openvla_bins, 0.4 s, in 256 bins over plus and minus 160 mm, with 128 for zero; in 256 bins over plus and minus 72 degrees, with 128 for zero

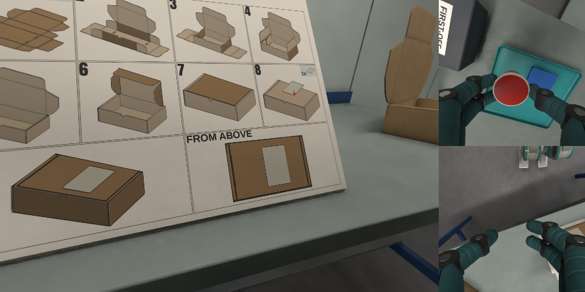R 250 -67 82, 0 92 38, -100 -2 6, 36, tips 0 -27 146, 12 26 146, -12 26 147. L -456 -122 349, 0 93 38, -56 -31 77, 34, tips 0 27 145, 12 -26 146, -12 -24 146. Base. Head 4 22. Camera 153, 0 -93 -38

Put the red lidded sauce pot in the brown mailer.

128 128 128 128 128 128 72 128 128 128 128 128 128 128 128 128 154 131 57 128 79 108 39 128 128 128 128 128 128 128 128 128 128 128 128 128 128
